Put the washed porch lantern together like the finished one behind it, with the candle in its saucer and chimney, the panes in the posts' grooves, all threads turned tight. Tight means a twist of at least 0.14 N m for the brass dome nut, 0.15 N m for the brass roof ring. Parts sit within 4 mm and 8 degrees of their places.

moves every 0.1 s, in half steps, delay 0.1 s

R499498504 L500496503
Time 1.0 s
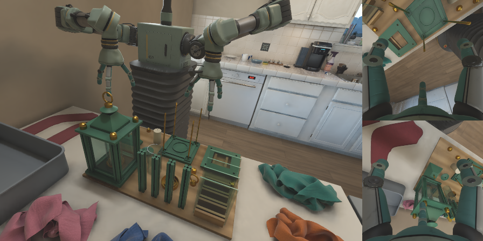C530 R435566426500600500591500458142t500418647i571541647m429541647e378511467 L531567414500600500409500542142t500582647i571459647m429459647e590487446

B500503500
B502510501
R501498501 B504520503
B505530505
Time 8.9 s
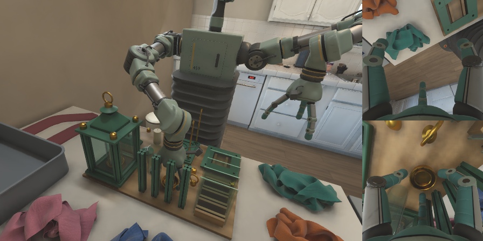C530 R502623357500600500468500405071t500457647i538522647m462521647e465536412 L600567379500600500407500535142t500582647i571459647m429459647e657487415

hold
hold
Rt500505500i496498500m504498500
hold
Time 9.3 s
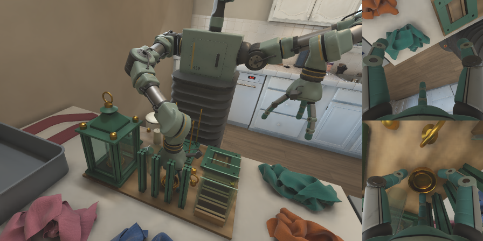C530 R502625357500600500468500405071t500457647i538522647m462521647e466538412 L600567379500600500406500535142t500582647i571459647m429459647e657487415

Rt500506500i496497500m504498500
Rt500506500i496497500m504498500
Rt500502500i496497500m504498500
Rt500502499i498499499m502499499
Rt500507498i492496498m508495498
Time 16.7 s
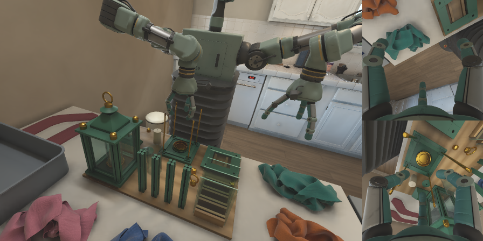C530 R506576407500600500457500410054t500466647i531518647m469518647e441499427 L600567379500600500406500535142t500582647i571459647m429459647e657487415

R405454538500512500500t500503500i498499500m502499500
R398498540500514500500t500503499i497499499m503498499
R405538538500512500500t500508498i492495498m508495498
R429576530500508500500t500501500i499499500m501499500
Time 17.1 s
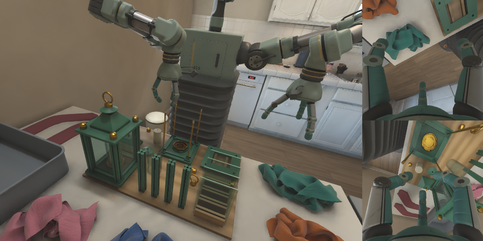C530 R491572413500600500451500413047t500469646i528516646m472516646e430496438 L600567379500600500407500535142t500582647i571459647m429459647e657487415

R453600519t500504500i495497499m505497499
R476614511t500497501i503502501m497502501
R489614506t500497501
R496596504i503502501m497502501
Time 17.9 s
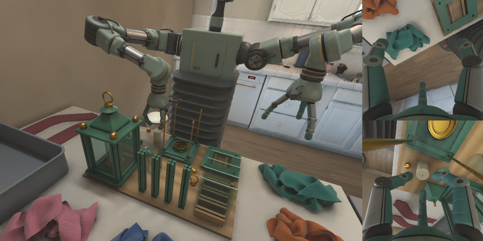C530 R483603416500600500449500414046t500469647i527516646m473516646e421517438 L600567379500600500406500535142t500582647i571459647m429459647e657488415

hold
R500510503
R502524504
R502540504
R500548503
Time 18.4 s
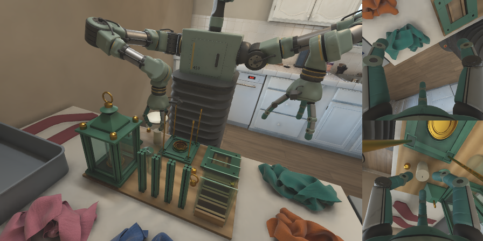C530 R483605416500600500449500414047t500469647i527516646m473516646e422519438 L600567379500600500406500535142t500582647i571459647m429459647e657488415

R499544501
R500534503500500500500
R500518503
hold
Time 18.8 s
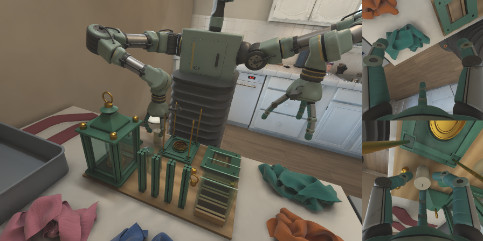C530 R483613416500600500449500414047t500469647i527516646m473516646e423526436 L600567379500600500406500535142t500582647i571459647m429459647e657488415

hold
Rt500504500i497498500m503498500
Rt500505500m504498500
Rt500505500i497498500
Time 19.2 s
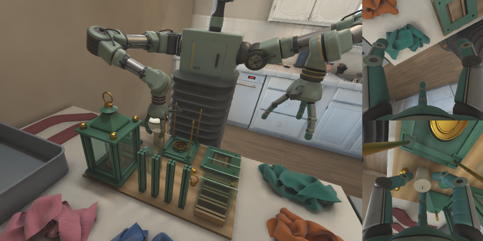C530 R483614416500600500449500414043t500471647i526515646m474515646e423526436 L600567379500600500407500535142t500582647i571459647m429459647e657488415

Rt500505500i497498500m504498500
Rt500505500i497498500m504498500
Rt500505500i497498500m504498500
Rt500500499i497498500m499500500
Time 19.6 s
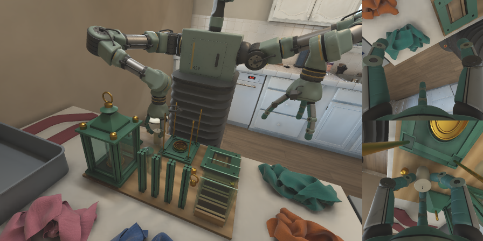C530 R483614416500600500449500414034t500476647i522513646m478513647e423526436 L600567379500600500406500535142t500582647i571459647m429459647e657488415

Rt500501499i500500501m500499499
Rt500505498i496498498m505496498
Rt500508498i493496497m509494497
hold
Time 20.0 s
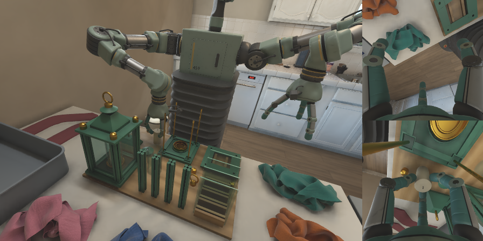C530 R483614416500600500449500414032t500477646i521512646m478513646e423526436 L600567379500600500406500535142t500582647i571459647m429459647e657488415

Rm508495497
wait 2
R499474504
R497446503
R499410501
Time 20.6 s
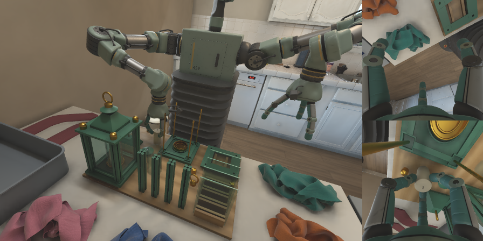C530 R483612416500600500449500414031t500478647i521512646m479513646e422523437 L600567379500600500406500535142t500582647i571459647m429459647e657488415

R500388503
R503372503t500507497i492495496m509495496
R511372500t500508497i491495496m510495496
R536390487i489494495m511494495
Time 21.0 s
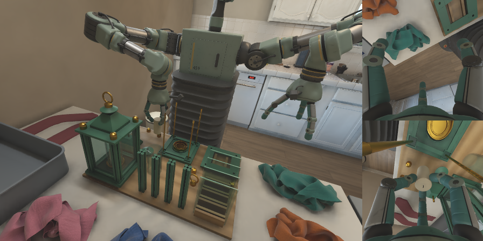C530 R483595416500600500449500414031t500478646i521512646m479512646e421512440 L600567379500600500406500535142t500582647i571459647m429459647e657488415

R565416476t500508497
R595456465m511495496
R607494460
R602538463
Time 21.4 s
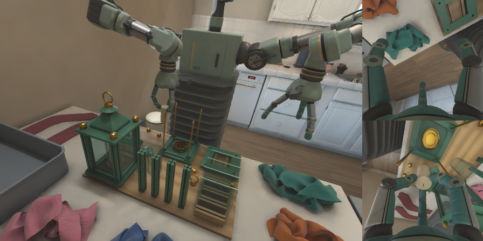C530 R496578411500600500449500414031t500479646i521512646m479512646e434502431 L600567379500600500406500535142t500582647i571459647m429459647e657488415

R585570469
R553598484
R525610493
R506598500
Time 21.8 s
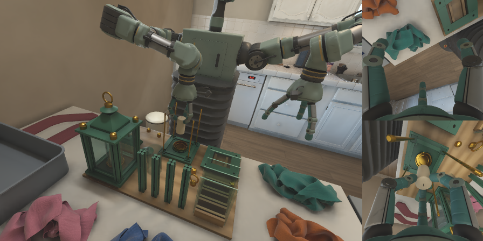C530 R510589406500600501449500414031t500479646i521512646m479512646e445509422 L600567379500600500407500535142t500582647i571459647m429459647e657487415

R500574503
R500540503m512496495
Rt500506498i490495496m510497497
R500502503t500505498i492496497m508498497
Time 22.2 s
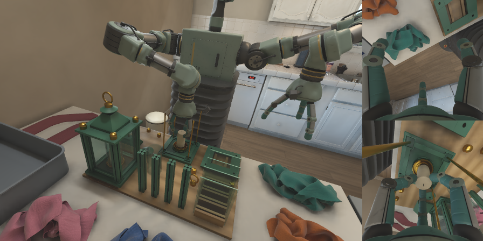C530 R510605405500600500449500414031t500479646i522512646m480512646e447520419 L600567379500600500407500536142t500582647i571459647m429459647e657487415

hold
hold
hold
hold
R496496504497500503500
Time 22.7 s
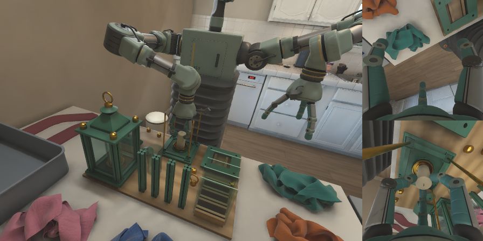C530 R511605405500600500449500414031t500479646i522512646m480513646e447520419 L600567379500600500406500535142t500582647i571459647m429459647e657487415

R495494506495500506500
R495500506
R496506504
R497512503
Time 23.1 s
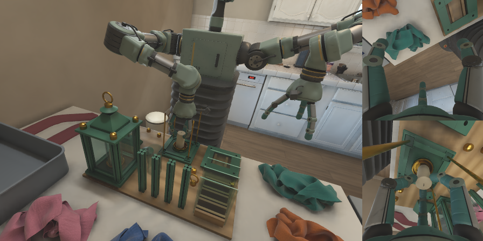C530 R510605406498600498449497414031t500479646i522512646m480513646e448519419 L600567379500600500406500535142t500582647i571459647m429459647e657487415

R497514503i489495496m509497497
R497514503t500506498i488495495m510497497
R497512503501500501500t500508497
hold
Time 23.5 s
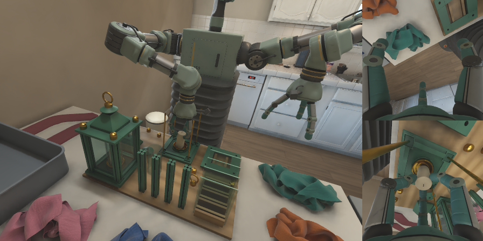C530 R510606406498600497449497414030t500478646i522512645m481513645e448520418 L600567379500600500406500535142t500582647i571459647m429459647e657487415

R494510503
hold
Rt500506498i491496497m508497497
Rt500502499i497499499m503499499
Rt500499500i501500500m499500500
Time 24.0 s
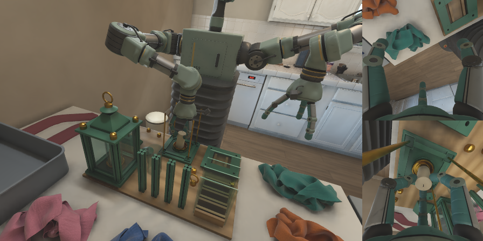C530 R510606406497600498449497414031t500478646i522512645m481512645e448520418 L600567379500600500406500535142t500582647i571459647m429459647e657487415

Rt500498500i501501500m498501500
Rt500497500i502501500m497502500
Rt500496500i503502500m496503500
Rt500493500i505504501m495502501
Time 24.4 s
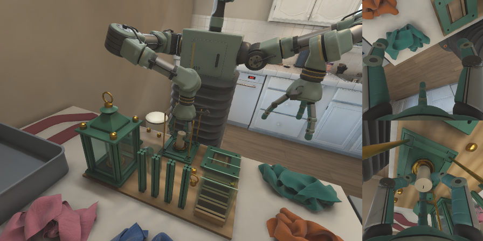C530 R510607406497600498449497414035t500476646i524513645m479513645e448521418 L600567379500600500407500535142t500582647i571459647m429459647e657487415

Ri504503501
Ri501501501m497501501
hold
R499498501m498500500
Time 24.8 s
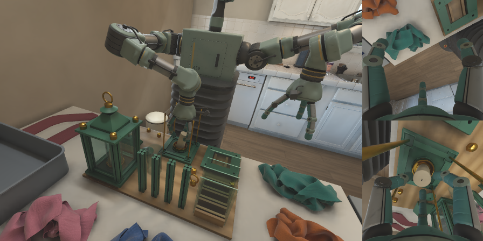C530 R510607406497600498449497414046t500469646i529516646m474515646e448521418 L600567379500600500407500535142t500582647i571459647m429459647e657487415

Rm499500500
hold
hold
R500474503
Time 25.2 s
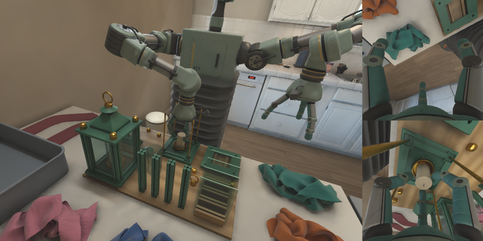C530 R510607406497600498449497414047t500469646i528516647m473516646e448521418 L600567379500600500406500535142t500582647i571459647m429459647e657487415

R499448501
R499414501
R497394503
R496380499
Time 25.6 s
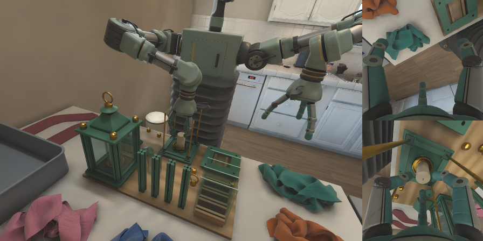C530 R510600406497600498449497414047t500469646i528516647m473516646e448515419 L600567379500600500406500535142t500582647i571459647m429459647e657487415

R488378489t500495500i503502500m496502500
R476386470500494500500t500490500i508505500m491505500
R462402449501484499500
R446430429503472500500m495503500
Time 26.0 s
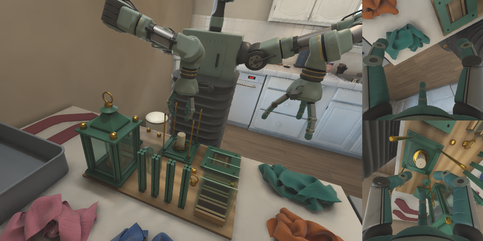C530 R507576402497600498451497413059t500462646i532518647m468518647e444497426 L600567379500600500406500535142t500582647i571459647m429459647e657487415

R435458414503464497500
R429488405503458497500
R429512405503456497500
R435544414501462499500
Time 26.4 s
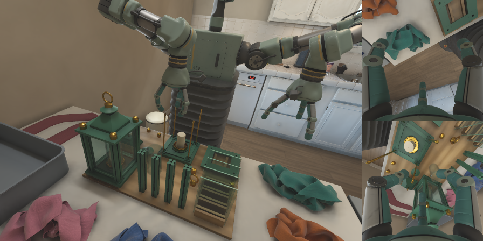C530 R498569388499600499468499405066t500459646i536520647m465520646e442496428 L600567379500600500406500535142t500582647i571459647m429459647e657487415

R447570427500470500500
R462594449
R475602469
R485592486
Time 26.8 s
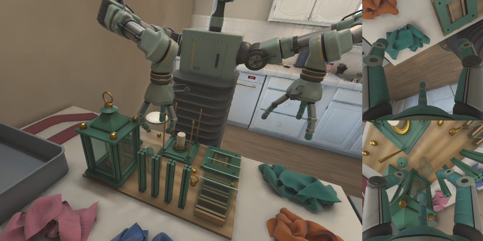C530 R487581374500600501487501401066t500459646i536521647m465520646e442504425 L600567379500600500407500535142t500582647i571459647m429459647e657488415

R493570496
R499538501
hold
hold
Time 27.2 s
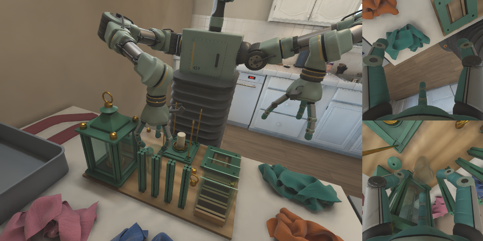C530 R486595372500600500488500401066t500459646i536521647m465520646e442513423 L600567379500600500407500535142t500582647i571459647m429459647e657488416

hold
R499508501500498497500
R499520501
R497532503
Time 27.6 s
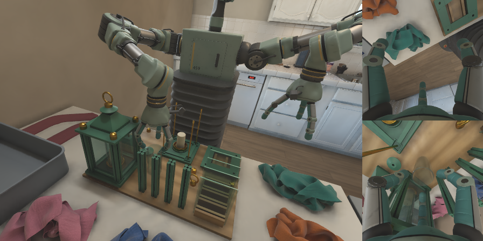C530 R486596372500600500488500401066t500459646i536521647m465520646e442514422 L600567379500600500406500535142t500582647i571459647m429459647e657488415

R499536504
R500532503
R500526503
R500514503
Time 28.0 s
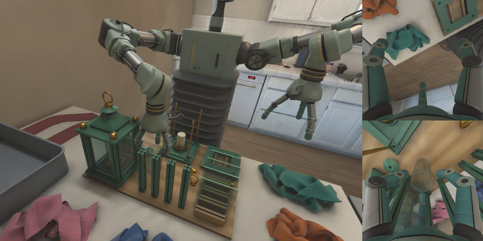C530 R486602372501600500489500401066t500459646i536521647m465520646e442518422 L600567379500600500406500535142t500582647i571459647m429459647e657488415

hold
hold
Rt500504500i496498500m504498500
hold
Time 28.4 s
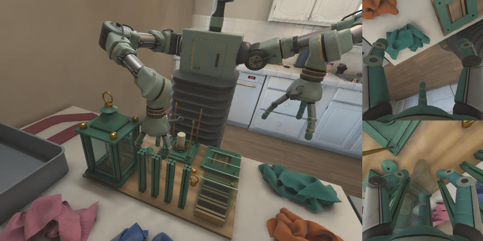C530 R486604372501600500489500401066t500459646i536520647m465520646e442520422 L600567379500600500406500535142t500582647i571459647m429459647e657488415

Rt500505500i496497500m504498500
Rt500505500i495497500m504498500
Rt500504500i495497500m504498500
Rt500504500i495498500m504497500
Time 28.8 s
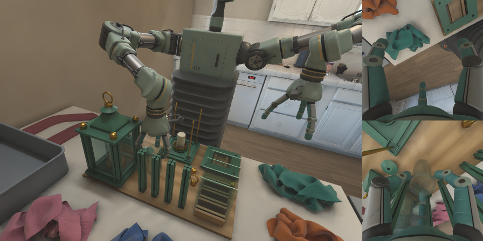C530 R486604372501600500489500401053t500465646i530517647m470518647e442520422 L600567379500600500406500535142t500582647i571459647m429459647e657488415

Rt500501499i498499499m502499499
Rt500505499i493496498m507496498
Rt500510497i487493495m513493495
Rt500511497i486492495m514492495
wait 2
R497474503
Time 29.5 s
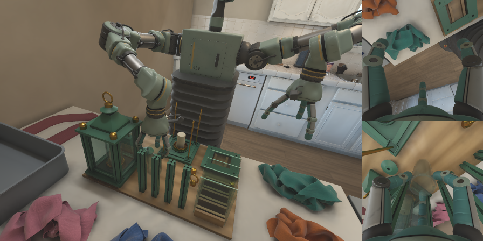C530 R486604372501600500489500401050t500467646i528516646m471517646e442520422 L600567379500600500406500535142t500582647i571459647m429459647e657488415

R497450503
R499416501
R500396503
R500380503
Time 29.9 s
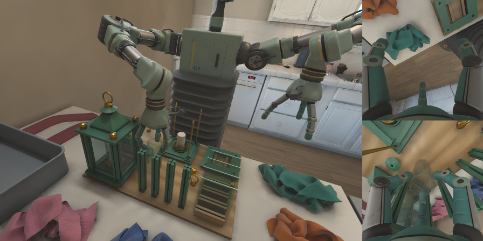C530 R486592372501600500489500401050t500467646i528516646m471517646e442512423 L600567379500600500406500535142t500582647i571459647m429459647e657488416

R499376504
R500376506
R502378510
R511382521
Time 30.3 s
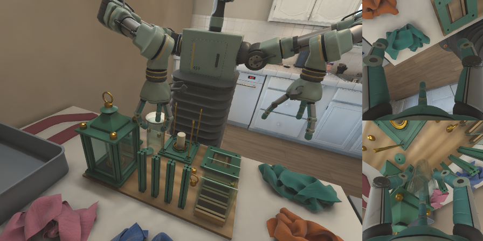C530 R486570372501600500489500401050t500467646i528516646m471517646e442498427 L600567379500600500406500535142t500582647i571459647m429459647e657488415

R521388533500502500500
R536404555500508500500
R548422571500514500500
R559448587501518501500
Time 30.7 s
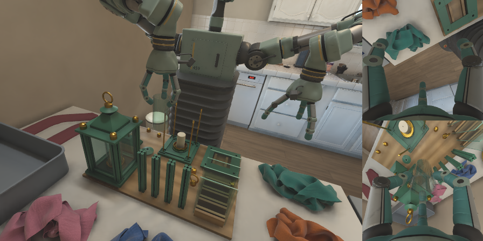C530 R492553380501600499485500401050t500467646i528516646m471517646e444487432 L600567379500600500406500535142t500582647i571459647m429459647e657488415

R564470593500520500500
R567498596500522500500
R564524593501522499500
R554554580501516499500
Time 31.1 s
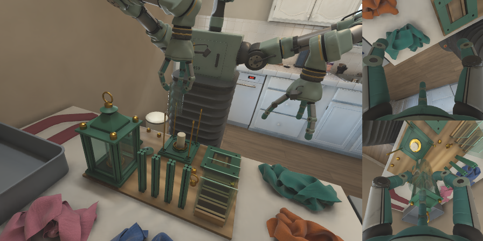C530 R503550395500600499473499404050t500467646i528516646m471517646e444483434 L600567379500600500406500535142t500582647i571459647m429459647e657488415

R541580562
R526598540
R514604523
R505590513
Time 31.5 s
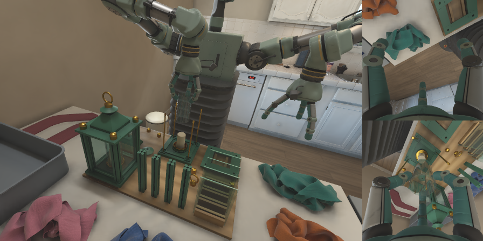C530 R510568405500600500468500405050t500467646i528516646m471517646e446492428 L600567379500600500406500535142t500582647i571459647m429459647e657487415

R500566506
R499536504
hold
hold
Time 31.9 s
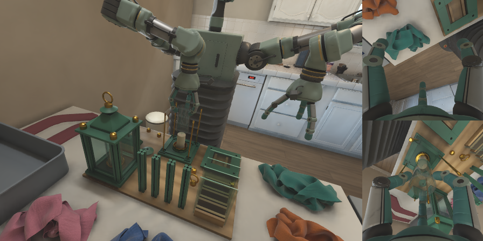C530 R510577405501600500468500405050t500467646i528516646m471517646e446498425 L600567379500600500407500535142t500582647i571459647m429459647e657487415

hold
hold
R499502501
R497508500501500499500
R499516501
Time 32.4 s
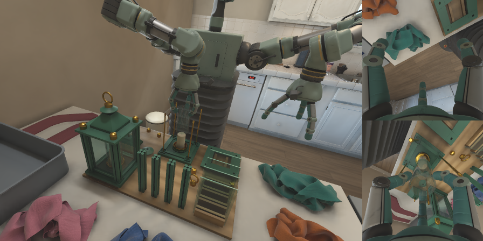C530 R510578405501600500469501405050t500467646i528516646m471517646e446498425 L600567379500600500406500535142t500582647i571459647m429459647e657488415

R499524501
R500544503
R499562504
R499574504
